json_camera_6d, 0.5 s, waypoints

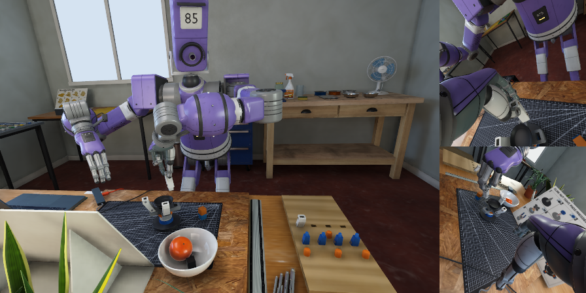R -394 85 778, 4 95 32, 63 22 -74, 96, tips 15 -12 123, 21 106 124, 4 106 125, -13 107 122. L -169 83 758, 4 94 33, 53 27 -81, 13, tips 15 -32 124, 24 -59 126, 6 -61 125, -10 -43 55. Base. Camera 479, -4 -95 -32
{"right": {"position": [-0.394, 0.085, 0.778], "rotation": [0.773, -0.228, 0.592, 0.633, 0.225, -0.741], "gripper": 0.096, "thumb": [0.015, -0.012, 0.123], "index": [0.021, 0.106, 0.124], "middle": [0.004, 0.106, 0.125], "ring": [-0.013, 0.107, 0.122]}, "left": {"position": [-0.169, 0.083, 0.758], "rotation": [0.850, -0.206, 0.485, 0.525, 0.266, -0.808], "gripper": 0.013, "thumb": [0.015, -0.032, 0.124], "index": [0.024, -0.059, 0.126], "middle": [0.006, -0.061, 0.125], "ring": [-0.010, -0.043, 0.055]}, "base": [0.000, 0.000, 0.000]}

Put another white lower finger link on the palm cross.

{"right": {"position": [-0.394, 0.085, 0.778], "rotation": [0.771, -0.222, 0.597, 0.635, 0.216, -0.741], "gripper": 0.096, "thumb": [0.015, -0.012, 0.123], "index": [0.021, 0.106, 0.124], "middle": [0.004, 0.106, 0.125], "ring": [-0.013, 0.107, 0.122]}, "left": {"position": [-0.196, 0.115, 0.765], "rotation": [0.931, -0.149, 0.333, 0.363, 0.300, -0.882], "gripper": 0.000, "thumb": [0.017, -0.044, 0.120], "index": [0.023, -0.052, 0.124], "middle": [0.006, -0.057, 0.124], "ring": [-0.010, -0.043, 0.056]}, "base": [0.000, 0.000, 0.000]}
